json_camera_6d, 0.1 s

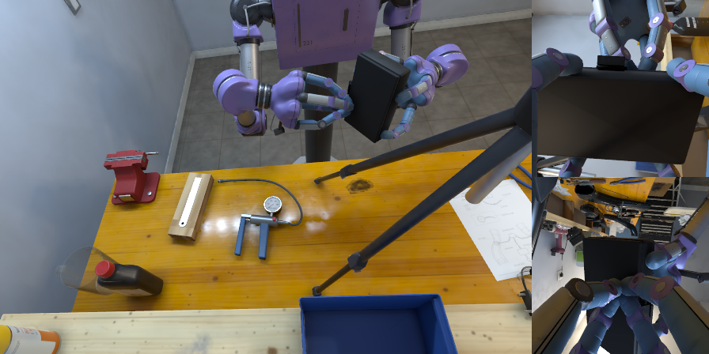R 190 -170 711, 99 12 5, 13 -98 -14, 0, tips 0 -9 179, 12 0 179, -1 10 179, -13 0 180. L 256 -178 691, -83 44 -33, -39 -6 92, 142, tips 0 82 179, 78 10 179, -4 -79 180, -81 -8 179. Camera 895, -14 -53 -84
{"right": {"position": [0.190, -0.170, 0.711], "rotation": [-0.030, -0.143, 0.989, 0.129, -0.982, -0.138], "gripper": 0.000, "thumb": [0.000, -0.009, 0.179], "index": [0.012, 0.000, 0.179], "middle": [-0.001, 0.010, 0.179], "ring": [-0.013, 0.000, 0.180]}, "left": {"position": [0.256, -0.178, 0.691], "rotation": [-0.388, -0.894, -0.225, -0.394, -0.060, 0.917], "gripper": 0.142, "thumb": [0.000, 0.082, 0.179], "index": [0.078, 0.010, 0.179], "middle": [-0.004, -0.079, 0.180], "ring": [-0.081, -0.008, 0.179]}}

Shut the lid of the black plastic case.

{"right": {"position": [0.187, -0.172, 0.707], "rotation": [-0.012, -0.145, 0.989, 0.136, -0.980, -0.142], "gripper": 0.000, "thumb": [0.000, -0.005, 0.176], "index": [0.008, 0.003, 0.177], "middle": [0.001, 0.005, 0.176], "ring": [-0.007, 0.002, 0.176]}, "left": {"position": [0.255, -0.177, 0.687], "rotation": [-0.399, -0.889, -0.226, -0.403, -0.052, 0.914], "gripper": 0.127, "thumb": [-0.001, 0.064, 0.179], "index": [0.049, -0.002, 0.177], "middle": [0.004, -0.048, 0.177], "ring": [-0.048, -0.002, 0.176]}}
